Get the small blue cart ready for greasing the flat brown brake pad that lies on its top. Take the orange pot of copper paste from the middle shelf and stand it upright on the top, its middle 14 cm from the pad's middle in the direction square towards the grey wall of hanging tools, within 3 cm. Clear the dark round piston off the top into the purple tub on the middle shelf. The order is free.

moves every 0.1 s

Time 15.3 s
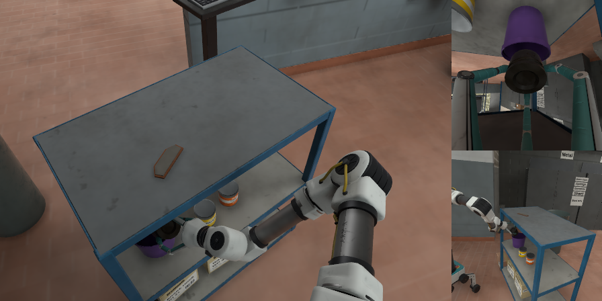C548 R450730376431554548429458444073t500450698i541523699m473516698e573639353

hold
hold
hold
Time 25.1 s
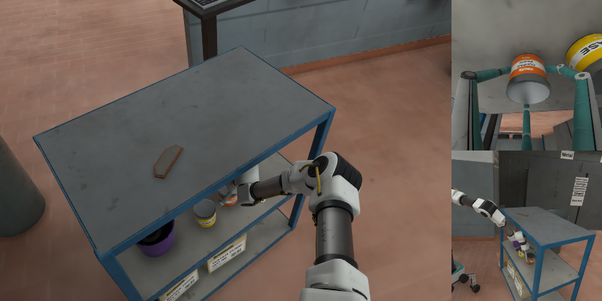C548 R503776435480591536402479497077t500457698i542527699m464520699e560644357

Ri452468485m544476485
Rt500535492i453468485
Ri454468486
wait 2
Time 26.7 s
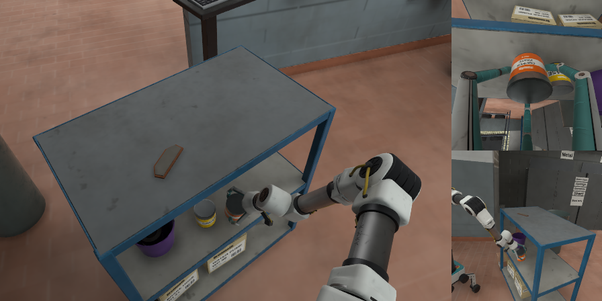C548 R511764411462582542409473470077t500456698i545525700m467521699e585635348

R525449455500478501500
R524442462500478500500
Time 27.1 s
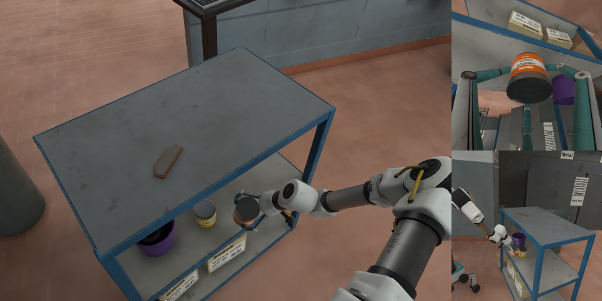C548 R517748398454583532417473451077t500457698i545525700m467521699e601623335

R519433474498481497500
R516432475498482496500
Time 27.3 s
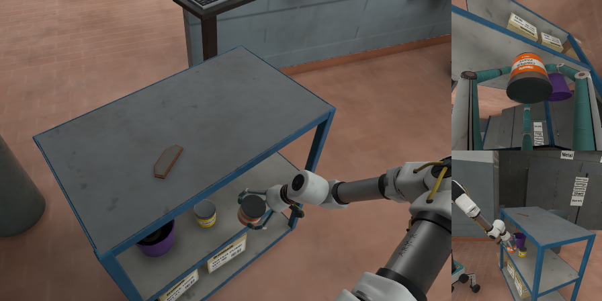C548 R521735392452584524424474441077t500457698i545525700m467521699e604613330

R514431476498483495500
R511430477498484495500e504455472
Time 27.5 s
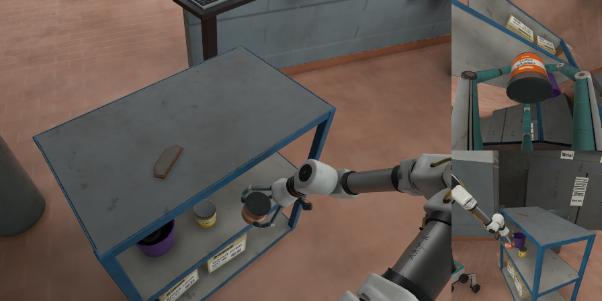C548 R524724388453586519429475434077t500457698i545525700m467521699e605604325

R508430478498484494500
R506429479498485494500t501535492m540478486
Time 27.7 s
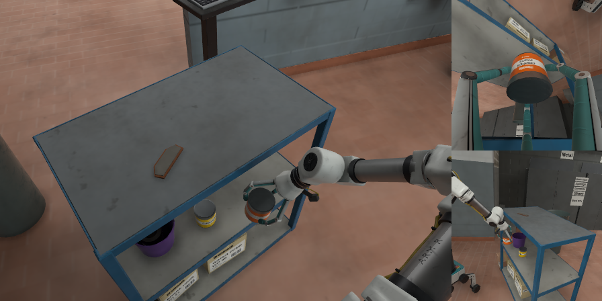C548 R526713384454588514435477428077t500457698i545525700m467521699e605595319

R503429480498486493500
R498428481498487492500
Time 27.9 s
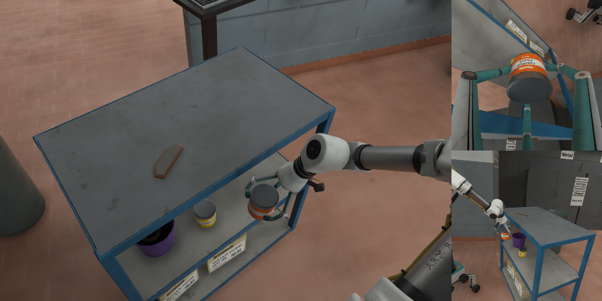C548 R526701380457590509439479423077t500457698i545525700m467521699e604587314

R494428484498489492500
R489428488498490492500t501535492m539477486e482467484
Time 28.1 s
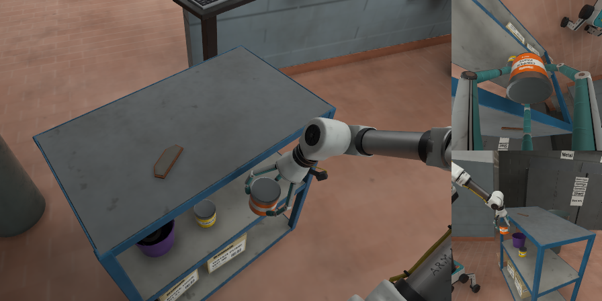C548 R526690378461592506443481420077t500457698i545525700m467521699e601579310

R482429493499491493500e487481492
R475431500499493494500t501535492i451472485m538478487e493495503
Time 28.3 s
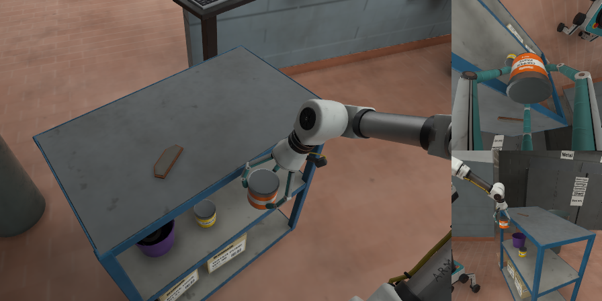C548 R524681376465593504446483417077t500457698i544525700m467521699e598574307

R469436507499496495500e495507517
R462443516499499496500e492516531
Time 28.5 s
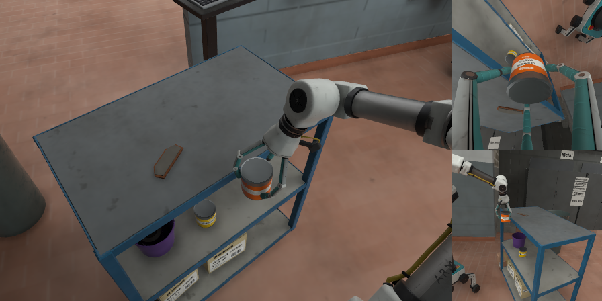C548 R518668378468595502448485416077t500457698i544526700m466521699e597574308

R457451524500502498500t501534492i451471484e487523543
R452459530500504499500t501534492i450470484e478523548
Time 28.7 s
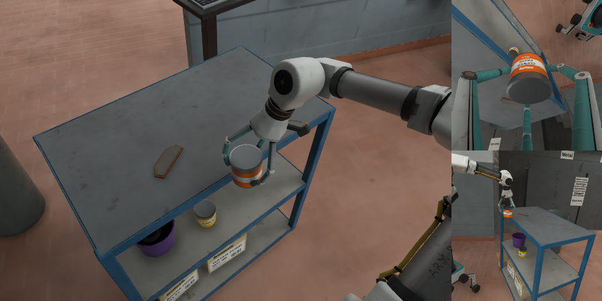C548 R510660382470595503447485416077t500457698i544526700m466520699e595577314

R449466534500506500500t501534493e467514547
R447474537500507501500t501534492e456506543
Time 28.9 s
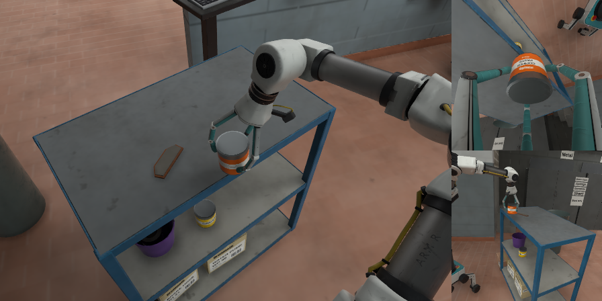C548 R502655389470595503444485418077t500457698i544526700m466520699e590579322

R446480538500507502500t501534493m538479488
R446485540501507502500t501534493
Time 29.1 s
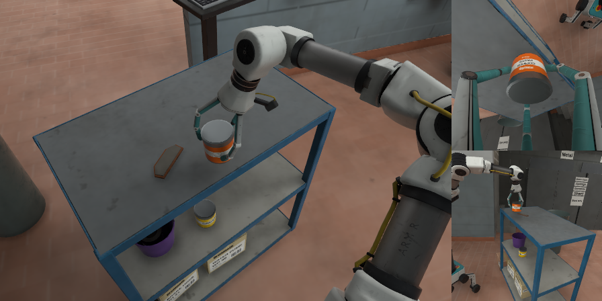C548 R492652396470595504441485421077t500457698i544526700m466520699e582579328

R447489541501508502500t501534493m538480488
R447494541501508502500t501534493
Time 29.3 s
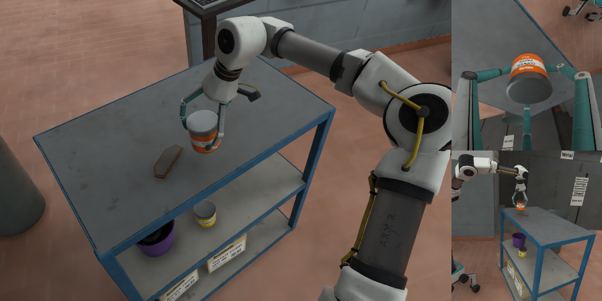C548 R483650403469595506437484424077t500457698i544526700m466521699e572579334

R447499541501508503500t501534493m537480488
R447503542502508503500t501534493
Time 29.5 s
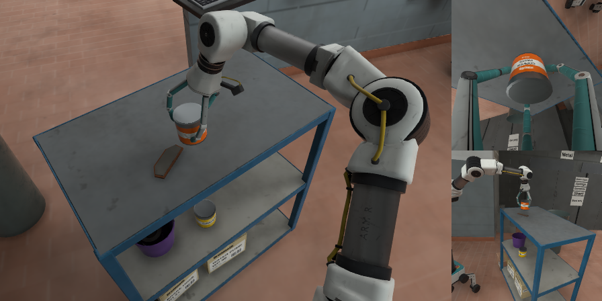C548 R473651411469595507434484426077t500457698i544526700m466521699e562580339

R449508542502508503500t501534492
R450514541502507503500t501534492
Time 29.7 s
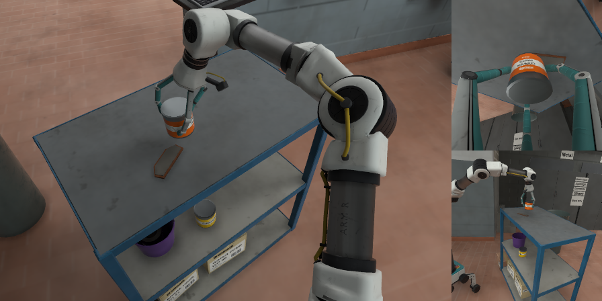C548 R464653418468594509431483430077t500457698i544526700m466521699e552582343

R453521537502507503500t501534492
R459528532502506502500t501534493
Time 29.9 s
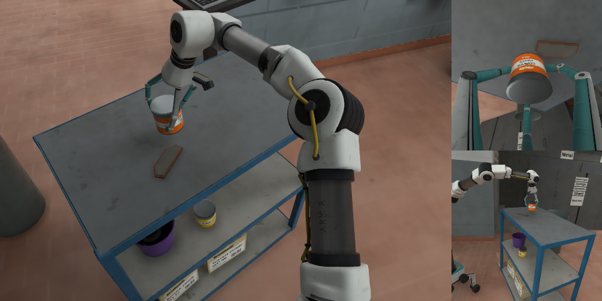C548 R456657425467594510429483432077t500457698i544526700m466521699e541586346

R468531524502505502500t502534493
R479529515t502534493m536481489
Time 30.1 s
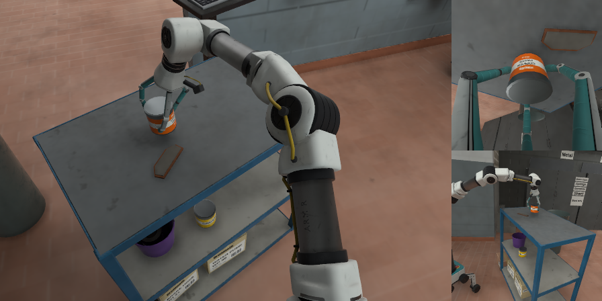C548 R450663430467594512427483434077t500457698i544526700m466521699e533591349

R488524508t502534493
R495517502t502534493
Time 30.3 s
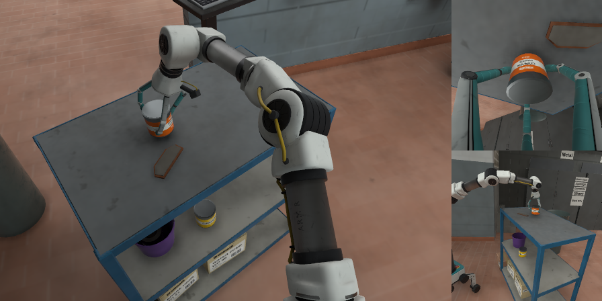C548 R448667431467594512426482435077t500457698i544526700m466521699e530594350

R498510499t502534493
R500504497t502534493
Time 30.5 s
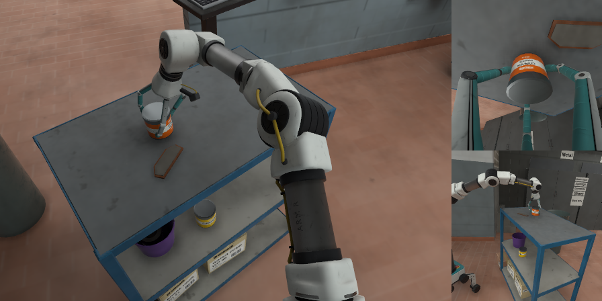C548 R448670432467593513427482434077t500457698i544526700m466521699e530595351

Rt502534493
Rt502534493
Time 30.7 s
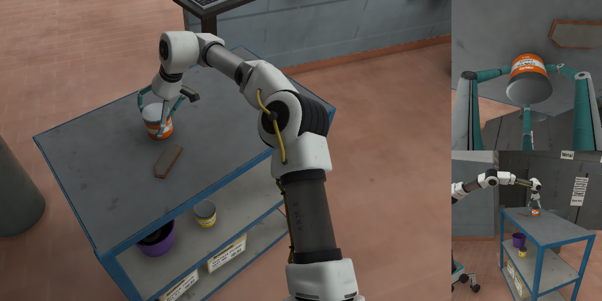C548 R448670432466593513427482434077t500457698i544526700m466521699e530595351

R501497497t502534493m537482489
Rt502534493
Rt502534493i452469484
R500498500t502534493i452470484
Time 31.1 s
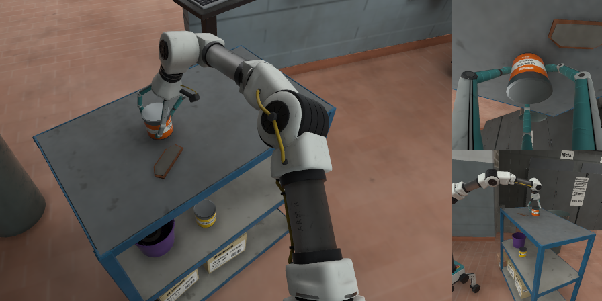C548 R447670432466593513427482434077t500457698i544526700m466521699e530595351

R499499503t502534493
R499500503t502534493
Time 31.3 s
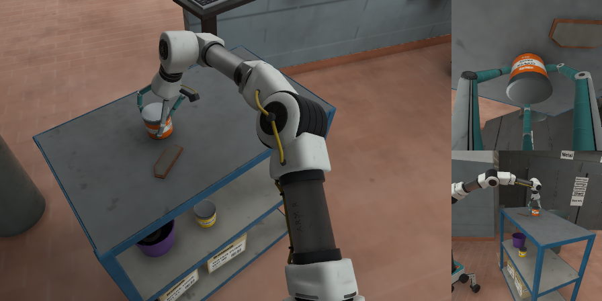C548 R447670433466593513427482434077t500457698i544526699m466521699e529596351

R499500502t502534493
Rt502534493
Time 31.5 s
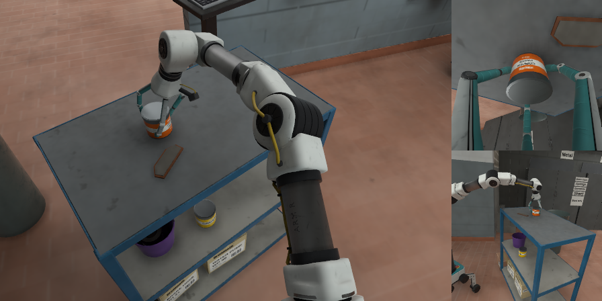C548 R447671433466593512427482434077t500457698i544526699m466521699e528597351

R501500499t502533493
Rt502533493
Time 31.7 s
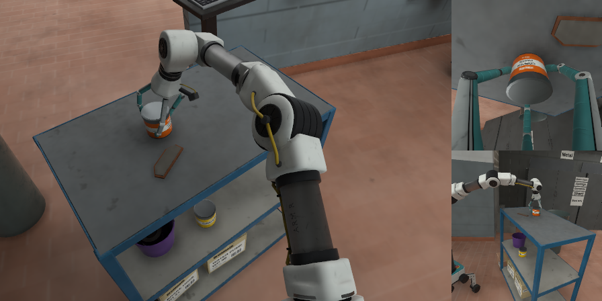C548 R447671434466593512427482434077t500457698i544526699m466521699e527597352

Rt502533493i452469484
Rt502533493m536482489
Rt502533493
R501497498500500500500t501533493
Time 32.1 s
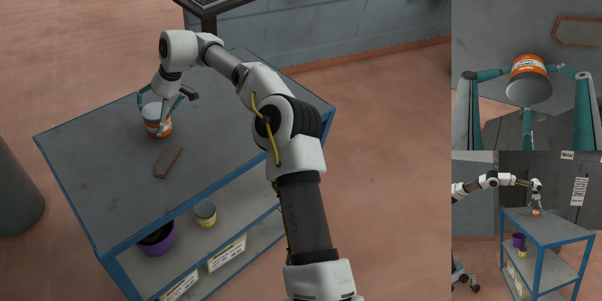C548 R447671434466593512427482434077t500457698i544526699m466521699e527597352

Rt501533493
Rt501533492
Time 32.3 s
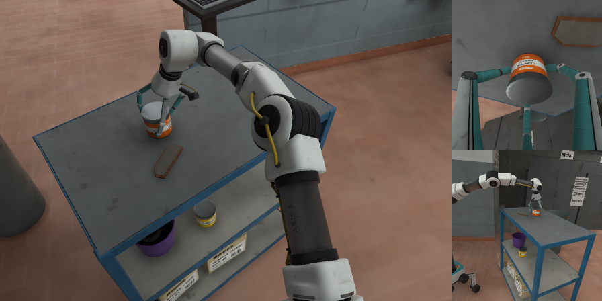C548 R447671434466593512427482434077t500457698i544526699m466521699e527598352

Rt501533492m536483489
R502497497500500500500t501533493
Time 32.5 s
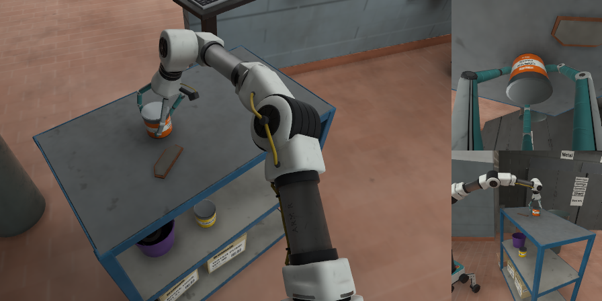C548 R447671434466593511427481434077t500457698i544526699m466521699e527598352

Rt501533493
Rt501533493
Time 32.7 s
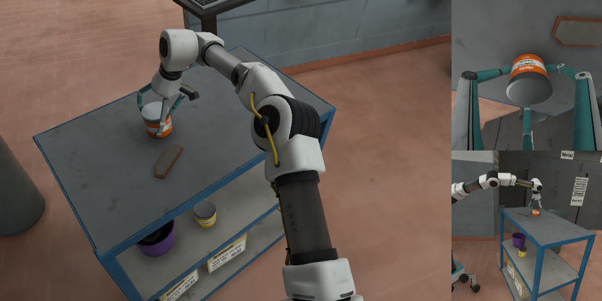C548 R447671434466593511427481435077t500457698i544526699m466521699e527598352

Rt501533493
Rt501533493
Rt501533493
Rt501533493i453468484
Rt501533493
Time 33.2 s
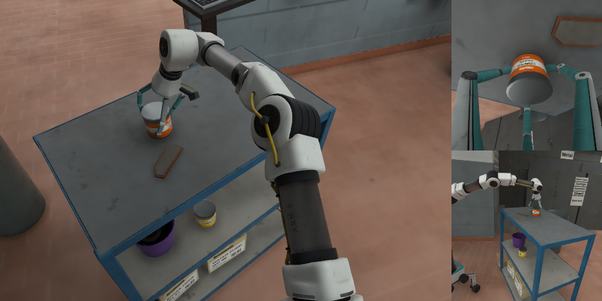C548 R447671434466593511427481435077t500457698i544526699m466521699e527598352

R502498497t501528494i459473488m531486491
Rt501512499i482488498m513494498
Rt500499500i500501500m500500501
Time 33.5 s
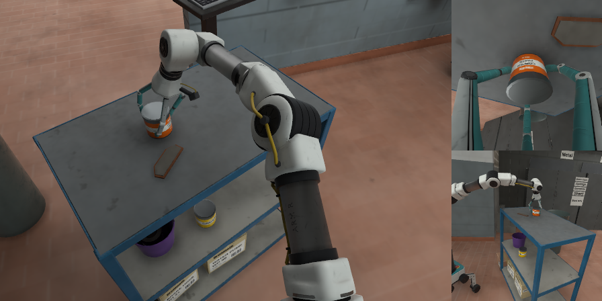C548 R447671434466593511427481435078t500456699i544527699m465522699e527597352

Rt500499500i501500500m499500500
Rt500499500i501500500m499501500
Rt500499500i501500500m499501500
Rt500496500i503502500m497502500
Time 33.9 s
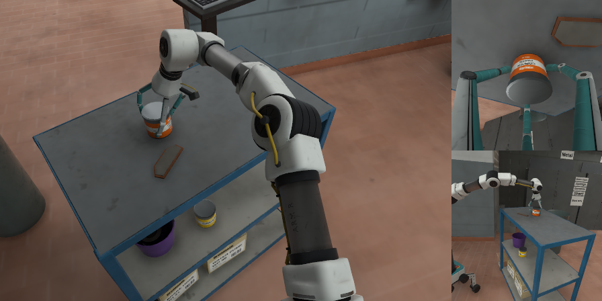C548 R447671434466593511427481434083t500454699i546528699m463522700e527597352

Rt500488500i509504500m488507500
Rt500490501i507503500m489506500
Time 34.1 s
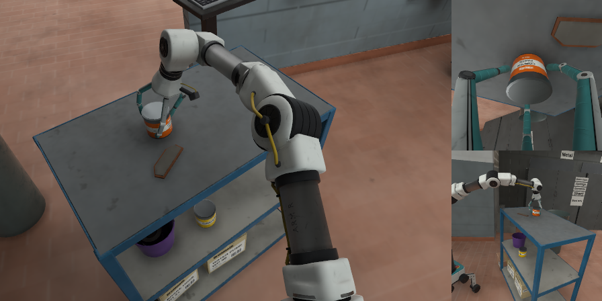C548 R447671434466593511427481434087t500452699i548529699m461524700e527597352

Ri502500500m493503500
R501498497t500498500i500499500m497501500
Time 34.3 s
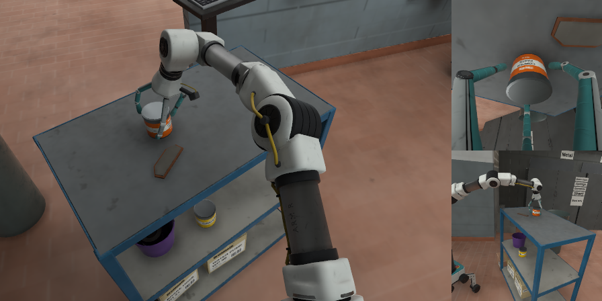C548 R447671434466593511427481434103t500443699i553531699m452528700e527597352

R504487495502500500500t500493500i504502500m493503500
R509473493t500488500i510506500m489506500
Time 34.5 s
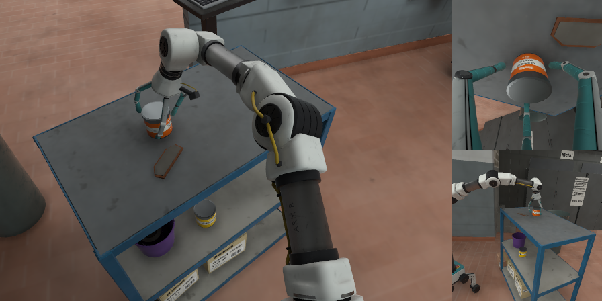C548 R447669433466593512427482434112t500438699i556532700m447531700e527597352

R515456491t500486500i512507500m487507500
R520444490i507504500
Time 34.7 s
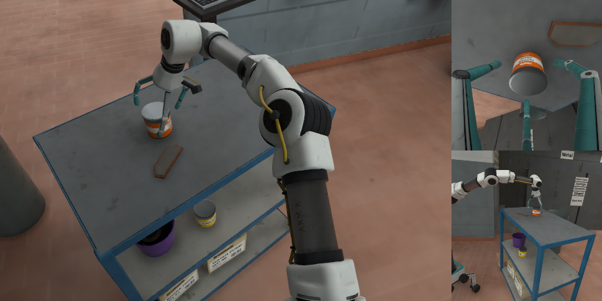C548 R450661432466593513427482434132t500428699i564537700m439536700e530593350

R522438489i501501500
R522436489
